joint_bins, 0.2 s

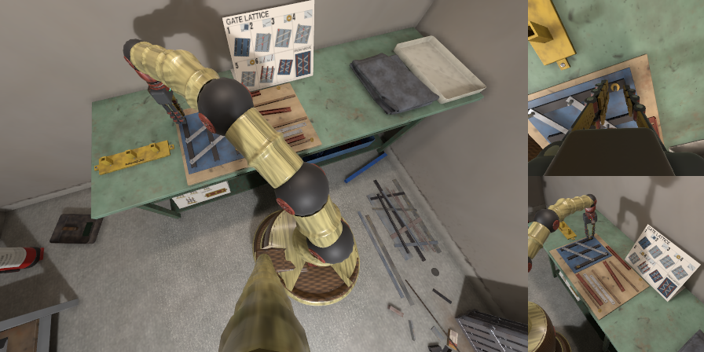R joints -44 40 18 49 -1 71 -45, 590 538 66, 2 0 -100, 100 -1 2, 31. Torso joints 29. Base. Camera 34 195 713, 36 -3 -93, -6 -100 1

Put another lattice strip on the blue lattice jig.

129 109 136 143 127 110 147 59 128 128 128 128
